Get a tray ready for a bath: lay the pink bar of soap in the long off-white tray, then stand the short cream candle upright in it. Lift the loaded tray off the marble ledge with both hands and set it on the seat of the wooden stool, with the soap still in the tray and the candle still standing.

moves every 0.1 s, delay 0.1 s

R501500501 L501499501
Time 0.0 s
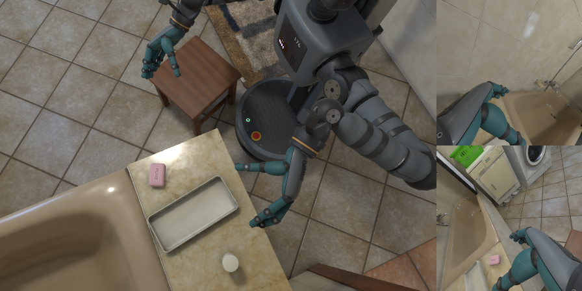C573 R458690363499543410412542521096t515488623i521606624m504606625r487607622l472604602e489705450 L515654272413545480475495597096t515512623i521394624m504394625r487393622l472396602e608655285

R501502501 L501502501
R500509501e500509500 L501509501e500508500
R500517501e500518500 L501518501e500517500
R500523501e501523500 L500523501e499522499
R501524501e502523501 L501523501e499523499
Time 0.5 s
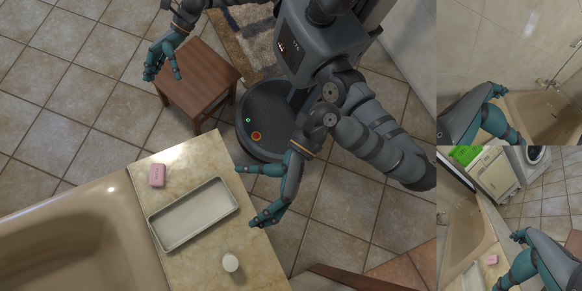C573 R458698364499544410412542521096t515488623i521606624m504606625r487607622l472604602e489712450 L515661272413545480475495597096t515512623i521394624m504394625r487393622l472396602e608662285

R501521501e501521500 L501521501e500521500
R501519501e500519500 L501518501e500518500
R500516500e499518499 L501516501e500516501
R500511501e497514497 L501510501e501510503
R501503501
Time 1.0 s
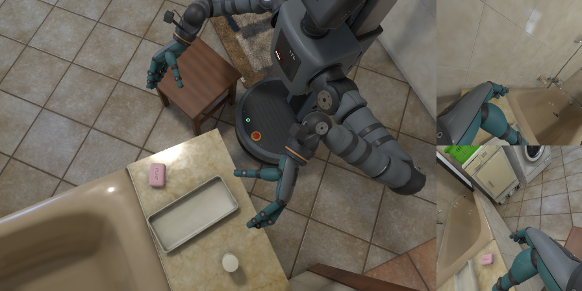C573 R458708363499544410412542521096t515488623i521606624m504606625r487607622l472604602e489722450 L515671272413545480475495597096t515512623i521394624m504394625r487393622l472396602e608672285

R501499501
hold
hold
hold
R499504492503499502500t500505501i500495501m500495500r500495500l500497502 L501507496499501497500t500495501i500505501m500505500r500505500l500503502
R497507482507497505500 L501515490498503493500t500490501i500510501m500511500r500511500l500508504
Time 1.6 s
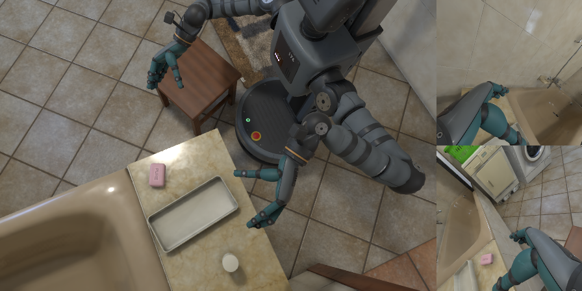C573 R458708363499544410412542522096t515488623i521605624m504606625r487606622l472604602e488722448 L515671272413545480475496597096t515512623i521395624m504394625r487393622l472396602e608673285

R496510472510496507500i500495501m500495500r500495500l500497502 L501522483497504490500t500492502i500504501m500504500r500507500l500505503
R496513465512495508500t500504500i500496500m500495500r500495500l500496502 L502526479497505487500t500479503i500510502m500506501r500505500l500504502
R495514462514494508500t500509502i500496501m500498500 L502529478497505486500t500498500i500503500m500503500r500502500l501500500
R495514462514494509500t500503500i500499500m500498500r500499500l500499500 L501530478496505485500t500489501i500507501m500505500l500502501
R495515462514495510500m500499500r500499500l500499500 L502531478495505485500t501478499i500511501m500507500
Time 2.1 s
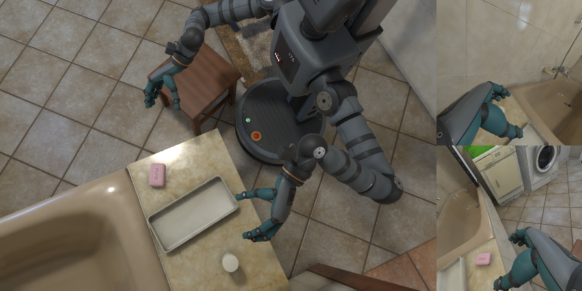C573 R455715345500563422405524520085t515498625i521597626m504599625r488598622l472598605e483718430 L515686261424563484484505599075t515496626i521407626m504404626r488404622l472402606e602695280

R495515462514495509500 L502531478495505485500t500505499i500497499m500501500
R495514462514494509500m500499500 L502531478496505485500t500498499i500501499m500502499
R495514462513494509500t500499500 L502530478496506485500t499518498i500492498m500496499
R496515462513495509500e505485462 L501529478496506486500m500497500
R496515462513495509500e508483460 L501529479496505486500t500510499e504495500
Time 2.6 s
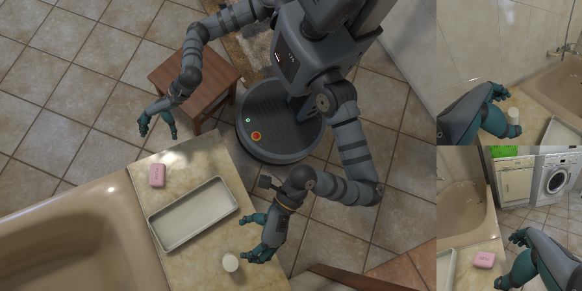C573 R452725324495581442401503513087t515496624i521598626m504598625r488597622l472598605e484711409 L517704248443581486498516599073t515495625i521408626m504406625r488404622l472404607e601705281

R496514464513495509500 L501527481496505487500e503489499
R497512469511495508500e513484465 L501523483497504489500e502490498
R498509476508496506500e510481473 L501518487497503491500
R498506484506498504500e510486480 L501512492498502494500
R499503493e506492488 L502506497499501497500
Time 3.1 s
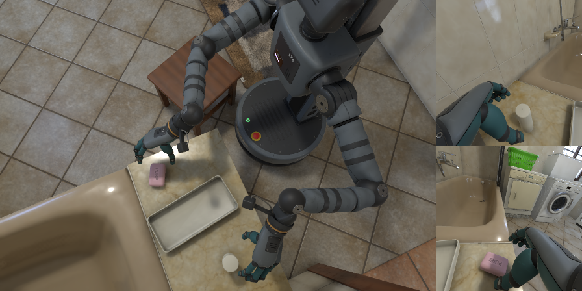C573 R449732307487591460401487503087t515496624i521598626m504598625r488597622l472598605e489702392 L517718238461591485510520597082t515501625i521405625m504405625r488404622l472404607e603700281

R500501499
L501499501
hold
hold
R501499501
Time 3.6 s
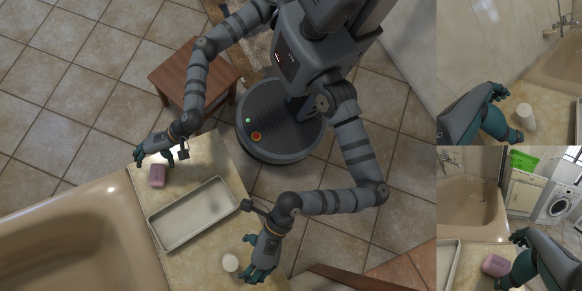C573 R449733306486591461401486502087t515496624i521598626m504598625r488597622l472598605e489701392 L517719238462591485511521597082t515501625i521405625m504405625r488404622l472404607e603700281

hold
L502499502
R501499502 L502499503
hold
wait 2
R500507498t500505500i500496500m500495500r500495500l501495503 L498508500t500496500i500506500m500505500r500505500l501504502
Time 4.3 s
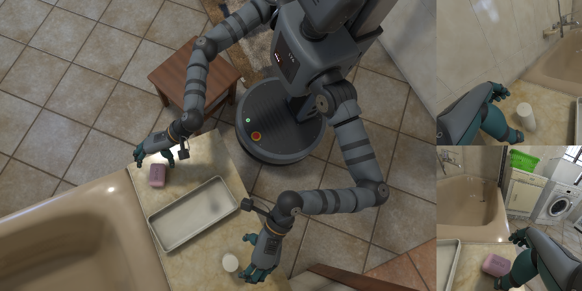C573 R449732306486591461401486502087t515496624i521598626m504598625r488597622l472598605e489701392 L518719238462591485511521597082t515501625i521405625m504405625r488404622l472404607e603700281

R498515496e504499494 L494518498
R497521494t500505500i500496500m500495500r500495500e505496492 L492524496t500496500i500505500m500505500r500505500
R497523493t500503500i500496500m500497500e508500490 L490527495t500496500i500502500m500503500r500503500l500502501
R498525494t500504500i500499500m500499500e510507489 L489529496t500494500i500504500
R499524495t500512500i500495500m500497500r500499500 L489527497t500499500i500501500
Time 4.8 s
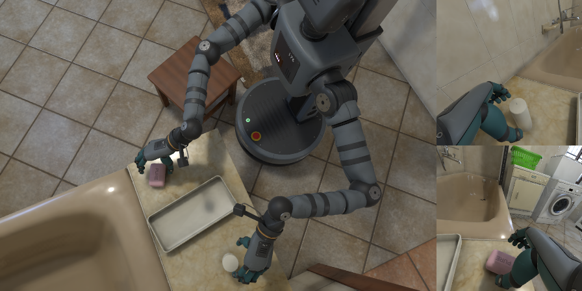C573 R448744303487591461401486502074t515503624i521592626m504591625r488591622l473593608e492702388 L512732235462591485511520597068t515495625i521412625m504411625r488410622l472409608e599707281

R499520497t500501500i500501500m500499500 L492522497t500496500i500502500m500502500r500501500
R499514498t500497500i500499500 L494516498t500501500i500499500m500501500
R500507500 L497508500
hold
hold
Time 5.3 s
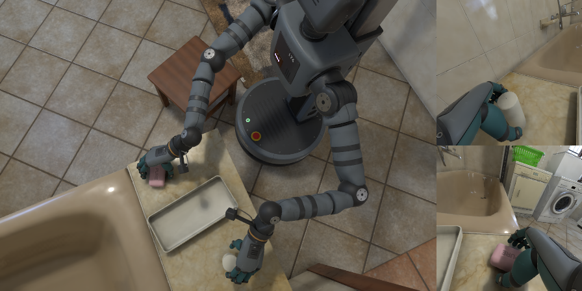C573 R447751301486591461401486502072t515503624i521590626m504590625r488591622l473593608e496705385 L509740234462591485511521597067t515494625i521412625m504412625r488411622l472409609e595713282

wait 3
R500499502 L501498500
hold
hold
R501499502
hold
Rt500505500i500496500m500495500r500495500l500492501 Lt500496500i500506500m500505500r500505500l500505501
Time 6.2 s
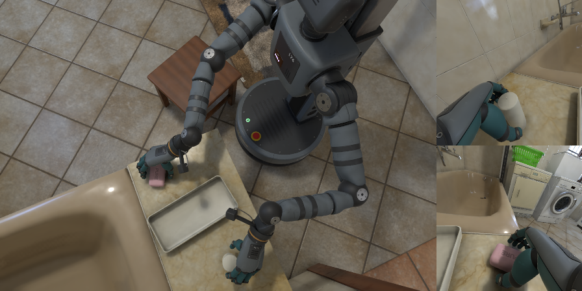C573 R447751301486591461401486502072t515503624i521590626m504590625r488591622l473593608e495705385 L509740234462591485511521597067t515494625i521412625m504412625r488411622l472409609e595713282

hold
Ri500496500m500495500r500495500l500493501 Li500505500m500505500r500505500l500505500
Rt500504500i500496500m500495500r500495500l500495500 Lt500497500i500505500m500505500r500505500l500504500
Rt500504500i500496500m500495500r500495500l500495500 Lt500497500i500501500m500505500r500505500l500503500
Rt500504500i500496500m500495500r500495500l500496500 Lt500497500m500505500r500505500l500504500
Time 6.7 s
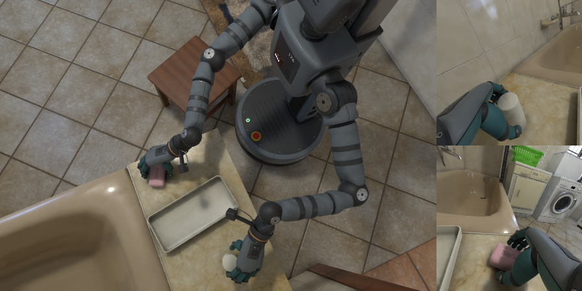C573 R447751301486591461401486502058t515510624i521584626m504582625r488583622l473581609e495705385 L509740234462591485511521597055t515489625i521418625m504420625r488419622l473417610e595713282

Rt500504500i500496500m500495500r500495500l500496500 Lt500496500i500499500m500505500r500505500l500504500
Rt500504500i500495500m500495500r500495500l500495500 Lt500496500m500505500r500505500
Rt500504500i500495500m500495500r500495500 Lt500496500m500500499r500505500l500504500
Rt500499500i500495500m499500500r500495500l500501500 Lt500496500m500499500r500505500l500504500
Rt500501500i500499500m500499500r500495500l500501500 Lt500496500m500498500r500505500l500504500
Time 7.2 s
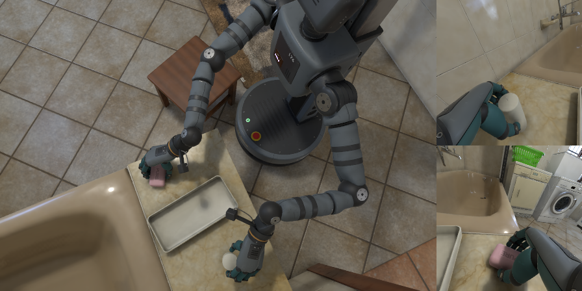C573 R447751301486591461401486502050t516512625i521578626m504577626r488576622l473576609e495705385 L509740234462591485511521597049t515484625i521418625m504423625r488427622l472423609e595713282

Rt500508499i500497499m500498499r500499500l499500500 Lt500495500r500505500l500504500
Rt500516498i500494499m500496499r500499500 Lt500495500r500505500l500504500
Rt500520497i500492499m500496499r500498499l500499500 Lt500499500i500501500m500501500r500495500l500498500
Rm500496499l501499500 Lt500493499i500504500m500503500
Rt500519497i500490499m500494499 Lt501487497i500508500m500505499
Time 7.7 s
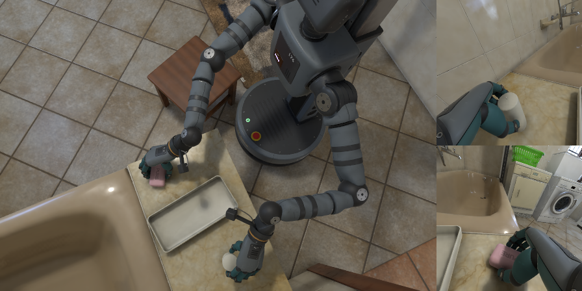C573 R447751301486591461401486502048t516514624i521577625m504576625r488575622l472576609e495705385 L509740234462591485511521597045t515480625i521418625m504422626r488427622l472425610e595713282

Lt501483496i500509499m500505499
Rr500498500
R501493502500499500500 L501495501t501483496i499510499m500507498r500502500l500502500
R501482502500498500500 L501487501500501500500
R504470500500494500500 L500476501499505500500
R510462497500489500500e489478508 L500469501499509500500i500510499
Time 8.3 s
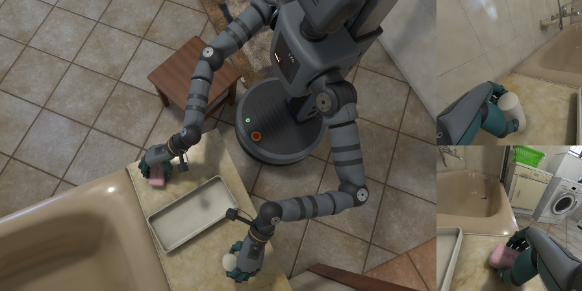C573 R447746301488591461401486500048t516514624i521577626m504576625r487575622l473576609e493703387 L509736234462592486513520597042t515478624i521420625m504423625r488427622l472425610e596710281

R521468492500486500500e492480506 L497469505500512500500
R535484485500486500500e500491499 L491473511500513500500
R544495480499486500500e504497494 L484480517500514501500
R546498479499486500500e507501491 L478487523500514501500
R546498480500486500500e510503488 L476490526500514500500
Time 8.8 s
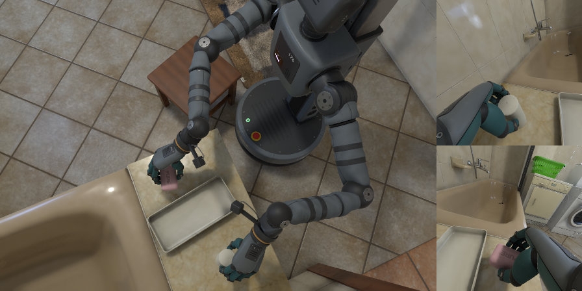C573 R464736293498591459404486474048t516514624i521577626m504576625r487575622l473576609e492697387 L504723240460591495535521591041t515478624i521421625m503423625r488427622l472426610e593707280

R546498481500486500500e511501486 L476490527500514500500
R543499481500487500500e512501488 L478492524500512500500
R539499483500488500500e513501485 L482495520500510501500
R532501487500491500500e512502488 L486499515500508501500
R523505491499493500500e509505491 L491502511500505500500
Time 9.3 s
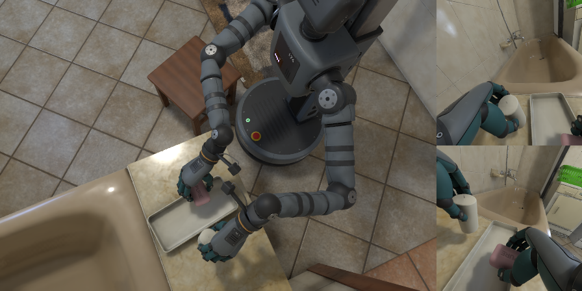C573 R488736282507591460413486452048t516514624i521577626m504576625r487575622l473576609e498698381 L491720252460591504555521581041t515478624i521421625m503423625r488427622l472426610e584711280

R513506495e506503495 L495503507500503500500
R505503499e504502496 L498501504
R501499501500499500500
hold
hold
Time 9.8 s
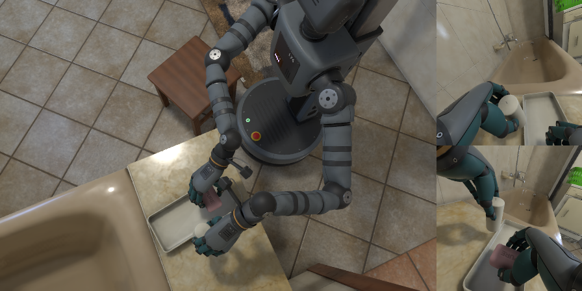C573 R493738280510591460416486447048t516514624i521577626m504576625r487575622l473576609e499699380 L489721255460591506558521579041t515478624i521421625m503423625r488427622l472426610e583711280

R500508501
R500516500500501500500
R501521500
R501521501
R501518502
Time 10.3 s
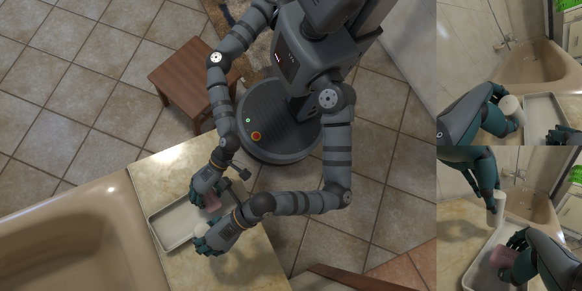C573 R492745279510591460416486448048t516514624i521577626m504576625r487575622l473576609e501703380 L489721255460591506558521579041t515478624i521421625m503423625r488427622l472426610e583711280

R501512501
R501506501
hold
hold
hold
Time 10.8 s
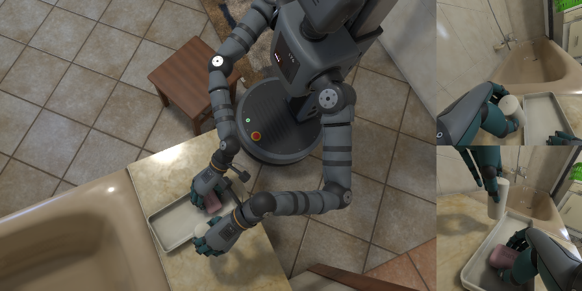C573 R493750279510591460416486448050t515512624i521578626m504577625r487576622l473576609e501705380 L489721255460591506558521579041t515478624i521421625m503423625r488427622l472426610e583711280

Rt499509499i500495499m500497499r500499500
Rt499500500i500499500m500499500r500499500
Rt500499500i500501500m500501500r500501500l500501500
Rt500499500i500502500m500502500r500502500l500502500
Rt500499500i500502500m500503500r500503500l500503500
Rt500498500i500503500m500503500r500503500l500504500
Rt500492500i500508500m500509500r500510500l500512500
Rt500494500r500510500 Lt500484497i499509499m501508499
Rt500497500
hold
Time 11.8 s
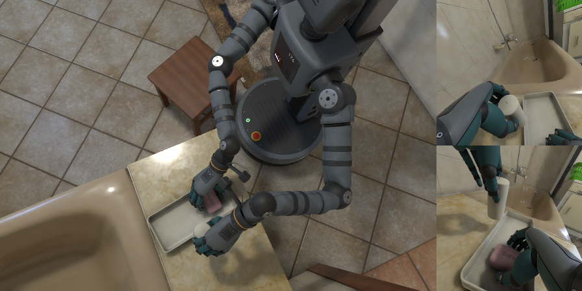C573 R493750279510591460416486448066t515506624i521586626m503586625r487587622l472589609e501705380 L489721255460591506558521579041t515478624i521421625m504423625r488427622l472426610e583711280

R500494501
R500484501
R501473503e495483501 L498500504
R502464507501500499500e493479501 L494502510
R505466517503499498500e488483508 L489504516
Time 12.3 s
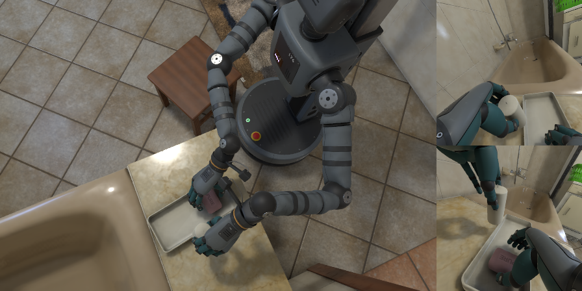C573 R493742280510591460416486448066t516506624i521587626m503587625r487588622l472589609e499699380 L488721256460591506558520579041t515478625i521421625m504423626r488427622l472426610e582712281

R509477530505498497500e481483517 L485506521
R512486540507498496500e478480523 L483507523
R514491543507498495500 L484506521
R514493541507498496500 L487505518
R512494536507498496500e488489519 L490504515e493505503
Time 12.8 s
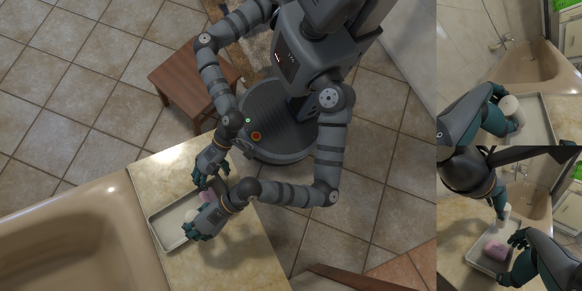C573 R499732299517594470417497445066t516506624i521587626m503587625r487588622l473589609e488691392 L480725266460591506558521579041t515478625i521421625m504423626r488427622l472426610e574717283

R510495529505498497500e491488516 L494502510e493504503
R507496523504499498500 Le495502502
R505498515503499498500 L500499501
hold
R501500502
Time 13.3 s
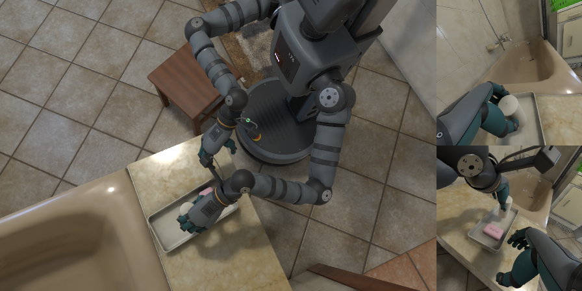C573 R503730311521595477418505443066t516506624i521587626m503587625r487588622l473589609e485688398 L477726269460591506558521579041t515478625i521421625m504423626r488427622l472426610e572718283

hold
hold
L501507501
L501516501
L501521501
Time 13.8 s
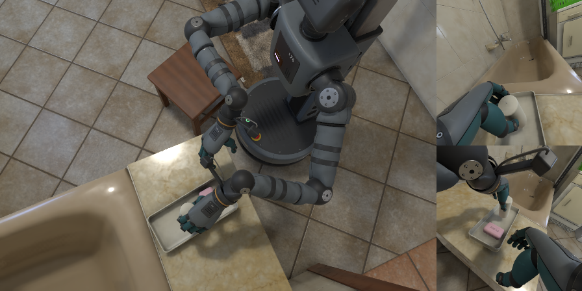C573 R503730311522595478418505443066t516506624i521587626m503587625r487588622l473589609e485688398 L478730269460591506558520579041t515478625i521421625m504423626r488427622l472426610e573719284

L500521501
L500518501
L501513501
L502508501
L501507501
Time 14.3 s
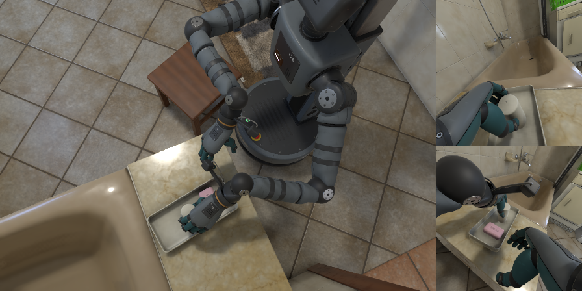C573 R503729311521595478418505443066t516506624i521587626m503587625r487588622l473589609e485688398 L477737269459591505558522579041t516477624i521420625m504423626r488427622l472426610e576722285

hold
L501507502
L500499501500500500500
R500499501
hold
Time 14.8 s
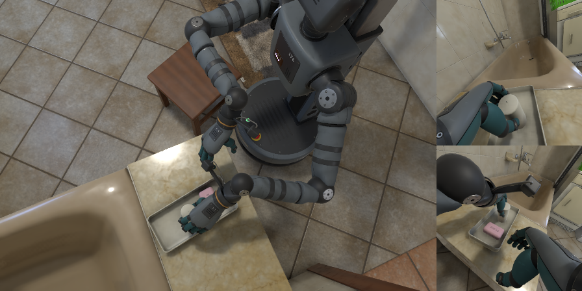C573 R503730311522595478418505443066t516506624i521587626m503587625r487588622l473589609e485688398 L477737269459591506558521579041t516477624i521420625m504423626r488427622l472426610e575722285

L501500501
hold
L500499501
hold
hold
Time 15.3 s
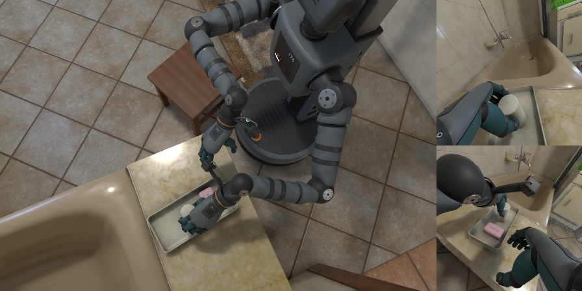C573 R503730311522595478418505443066t516506624i521587626m503587625r487588622l473589609e485688398 L477737269459591506558521579041t516477625i521420625m504423626r488427622l472426610e575722285

L501499501
Lt499489497i499507499m501506498
Lt500496500i500502500m500502500
Lt500501500i500499500m500499500r500499500l500499500
Li500498500m500498500r500498500l500498500
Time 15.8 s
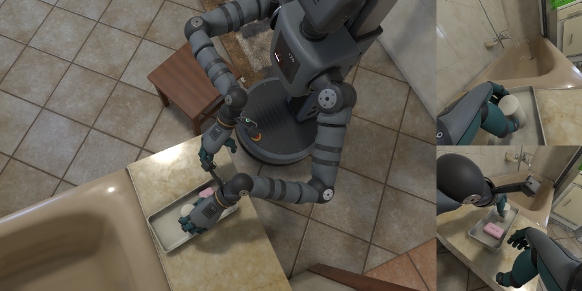C573 R503730311522595478418505443066t516506624i521587626m503587625r487588622l473589609e484688398 L477736269459591506558521579043t516479625i521420625m504422626r488427622l472426610e575722285

Lt500501500i500498500m500498500r500497500l500497500
Lt500502500i500498500m500498500r500497500l500497500
Lt500507500i500494500m500495500r500493500l500493500
Lt499512500i500492500m500493500r500490500l501492500
Lm500495500
